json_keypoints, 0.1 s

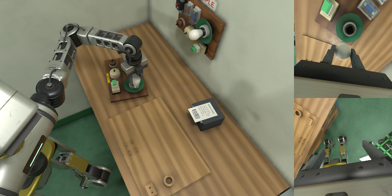R 352 -196 331, 0 0 -100, 0 -100 0, 110. L 295 475 146, 0 0 -100, 67 74 0, 44. Base. Camera 499 -152 933, -13 55 -82, 98 22 -1
{"right": {"points": [352.4, -196.5, 451.0, 352.3, -131.4, 331.0, 352.3, -261.4, 330.9]}, "left": {"points": [295.1, 475.1, 266.1, 316.7, 498.2, 146.0, 273.8, 451.2, 146.2]}, "base": [0.0, 0.0, 0.000]}

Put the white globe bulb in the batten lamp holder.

{"left": {"points": [276.1, 507.7, 266.1, 294.1, 530.9, 146.0, 258.6, 483.5, 146.2]}, "base": [-0.3, 0.0, 0.000]}
